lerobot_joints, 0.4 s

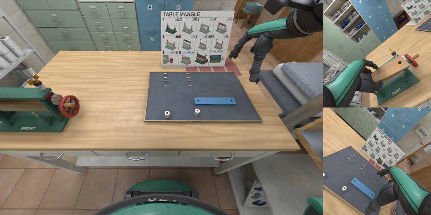R joints 105 78 -77 129 77 -79 47, 449 -243 272, 0 0 -100, 100 9 0, 96, tips 15 -11 123, 23 105 125, 6 106 125, -10 40 66, -22 39 59. L joints 80 130 -72 113 120 -46 -24, 337 555 247, 17 -2 -99, -98 3 -17, 11, tips 18 -39 125, 23 -93 126, 5 -36 72, -9 -33 67, -19 -33 62. Torso joints 240. Base. Head 0 46. Camera 134 0 483, 60 0 -80, 0 -100 0
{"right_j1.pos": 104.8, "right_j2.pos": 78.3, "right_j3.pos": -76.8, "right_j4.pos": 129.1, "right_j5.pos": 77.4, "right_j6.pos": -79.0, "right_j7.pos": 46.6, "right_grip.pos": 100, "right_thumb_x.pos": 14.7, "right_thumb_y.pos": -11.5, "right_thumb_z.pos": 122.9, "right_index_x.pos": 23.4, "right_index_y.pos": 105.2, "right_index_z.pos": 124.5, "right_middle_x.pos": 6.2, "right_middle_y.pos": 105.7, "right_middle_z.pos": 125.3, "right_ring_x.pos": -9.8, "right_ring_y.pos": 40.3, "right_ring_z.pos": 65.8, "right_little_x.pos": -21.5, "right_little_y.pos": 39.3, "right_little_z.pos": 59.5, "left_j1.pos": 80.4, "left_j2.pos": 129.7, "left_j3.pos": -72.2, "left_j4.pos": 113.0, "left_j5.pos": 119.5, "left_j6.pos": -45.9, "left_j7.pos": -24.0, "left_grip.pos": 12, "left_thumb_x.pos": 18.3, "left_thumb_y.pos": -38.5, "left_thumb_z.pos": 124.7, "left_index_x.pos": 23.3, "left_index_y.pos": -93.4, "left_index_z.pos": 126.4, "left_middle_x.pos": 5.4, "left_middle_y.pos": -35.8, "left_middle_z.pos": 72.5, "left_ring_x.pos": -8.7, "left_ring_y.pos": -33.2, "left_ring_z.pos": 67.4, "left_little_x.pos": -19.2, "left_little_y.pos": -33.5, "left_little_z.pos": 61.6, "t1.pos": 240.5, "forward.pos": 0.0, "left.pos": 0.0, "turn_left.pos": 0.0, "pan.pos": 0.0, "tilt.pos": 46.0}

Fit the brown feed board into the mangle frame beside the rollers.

{"right_j1.pos": 104.8, "right_j2.pos": 78.3, "right_j3.pos": -76.8, "right_j4.pos": 129.1, "right_j5.pos": 77.4, "right_j6.pos": -79.0, "right_j7.pos": 46.6, "right_grip.pos": 100, "right_thumb_x.pos": 14.7, "right_thumb_y.pos": -12.2, "right_thumb_z.pos": 123.1, "right_index_x.pos": 23.3, "right_index_y.pos": 105.3, "right_index_z.pos": 124.5, "right_middle_x.pos": 6.2, "right_middle_y.pos": 106.4, "right_middle_z.pos": 125.2, "right_ring_x.pos": -9.8, "right_ring_y.pos": 40.3, "right_ring_z.pos": 65.9, "right_little_x.pos": -21.4, "right_little_y.pos": 39.8, "right_little_z.pos": 59.1, "left_j1.pos": 81.5, "left_j2.pos": 129.5, "left_j3.pos": -73.1, "left_j4.pos": 110.3, "left_j5.pos": 120.7, "left_j6.pos": -47.3, "left_j7.pos": -27.3, "left_grip.pos": 0, "left_thumb_x.pos": 18.9, "left_thumb_y.pos": -44.1, "left_thumb_z.pos": 123.0, "left_index_x.pos": 22.8, "left_index_y.pos": -87.2, "left_index_z.pos": 127.0, "left_middle_x.pos": 5.4, "left_middle_y.pos": -35.7, "left_middle_z.pos": 72.4, "left_ring_x.pos": -9.0, "left_ring_y.pos": -33.6, "left_ring_z.pos": 66.6, "left_little_x.pos": -18.4, "left_little_y.pos": -33.5, "left_little_z.pos": 61.8, "t1.pos": 240.5, "forward.pos": -0.1, "left.pos": -0.2, "turn_left.pos": 0.0, "pan.pos": 0.0, "tilt.pos": 46.0}
